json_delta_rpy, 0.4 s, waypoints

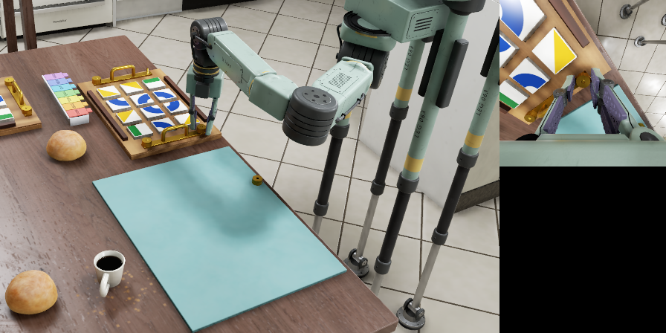R 552 -183 47, 0 0 -100, -75 66 0, 27. Base. Camera 1369 1023 986, -51 -63 -59, -82 57 11

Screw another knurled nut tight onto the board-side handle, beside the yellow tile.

{"arm": {"position": {"x": -0.4, "y": 0.3, "z": 0.1}, "rotation": {"roll": -0.3, "pitch": 0.2, "yaw": 53.2}}, "base": {"forward": -0.2, "left": 0.1, "turn_left": 0.0}}
